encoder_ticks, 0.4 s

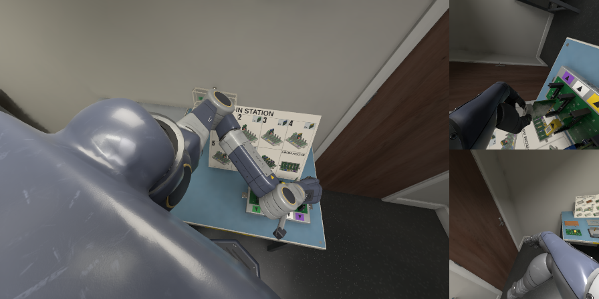R joints 88 87 -27 104 83 -99 79, 407 -413 586, 58 48 -66, 61 -79 -4, 96, tips 15 -12 123, 21 106 124, 4 106 125, -13 107 122, -28 104 102. L joints 24 65 -118 113 0 -79 43, 430 28 153, 55 37 -75, -57 82 -1, 2, tips 15 -34 124, 16 -58 125, 7 -45 62, -10 -42 56, -22 -41 51. Torso joints 733. Base. Head 45 56. Camera 83 49 722, 39 40 -83, 71 -70 0
3050,3037,1742,3233,2992,925,2950,96,15,-12,123,21,106,124,4,106,125,-13,107,122,-28,104,102,2325,2787,701,3338,2045,1151,2539,2,15,-34,124,16,-58,125,7,-45,62,-10,-42,56,-22,-41,51,733,0,0,2048,2564,2682

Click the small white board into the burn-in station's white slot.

3050,3037,1742,3233,2992,925,2950,96,15,-12,123,21,106,124,4,106,125,-13,107,122,-28,104,102,2327,2774,683,3327,2018,1156,2553,0,17,-47,120,18,-46,121,6,-45,62,-10,-42,56,-21,-41,52,733,0,0,2048,2562,2681
